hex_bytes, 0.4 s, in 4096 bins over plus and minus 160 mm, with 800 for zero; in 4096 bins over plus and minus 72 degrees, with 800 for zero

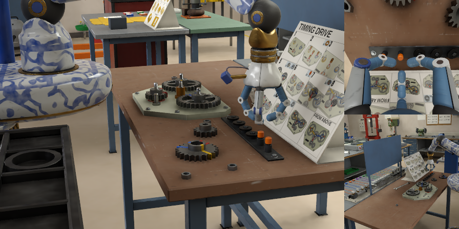R 204 387 1245, -1 100 0, 31 0 95, 26, tips 0 -21 133, 18 11 133, -18 11 132. Base. Camera 452, -1 28 96, 100 3 0

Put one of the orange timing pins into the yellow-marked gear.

7E47DA82A7FC7FC853D0F800800800800800800800800800800800800
